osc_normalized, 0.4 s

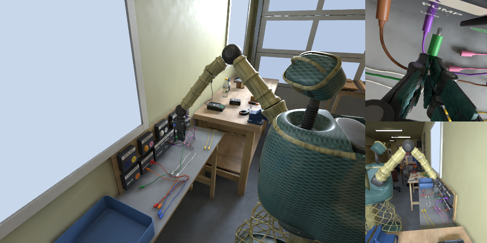R 720 -347 116, 3 0 -100, -22 -98 0, 5. Base. Camera 325 843 942, 27 -84 -48, -96 -29 -2

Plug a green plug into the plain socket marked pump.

[0.003, 0.000, 0.000, 0.000, 0.000, 0.000, 0.99, 0.000, 0.000, 0.000]
